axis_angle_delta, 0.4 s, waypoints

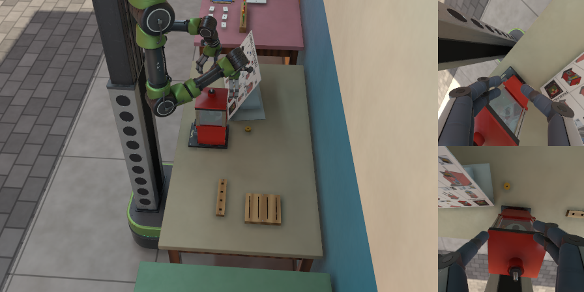R 335 27 297, -4 4 -100, 19 -98 -4, 74, tips 0 -46 146, 12 44 146, -12 45 147. L 198 182 268, -29 -25 -92, 72 58 -39, 32, tips 0 25 145, 12 -24 146, -12 -24 147. Base. Camera 405 -1455 1538, -6 67 -74, 100 9 0

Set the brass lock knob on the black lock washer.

right position: 4.8 0.4 -10.2; rotation: -0.59 -0.76 -0.26 1.8; gripper: 6.1; thumb: 0.0 0.7 0.0; index: 0.0 -0.7 0.0; middle: 0.0 -0.7 0.0
left position: 0.0 0.0 0.0; gripper: 3.2; thumb: 0.0 0.0 0.0; index: 0.0 0.0 0.1; middle: 0.0 0.0 0.0
base: 0.0 0.0 0.0
